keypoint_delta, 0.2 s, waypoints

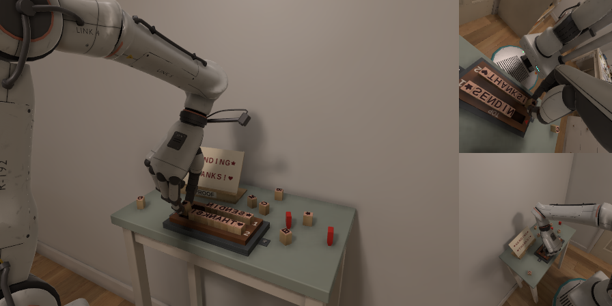R -121 352 642, -6 96 26, -50 19 -84, 7, tips 21 46 177, 23 84 179, 9 64 90, -15 61 80, -31 60 72. Base. Camera 1238, -1 33 94, 100 3 0

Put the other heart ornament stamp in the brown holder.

R505502501491502492497498504t501511497i501489497m500499500r501499501l501500500 B500500500
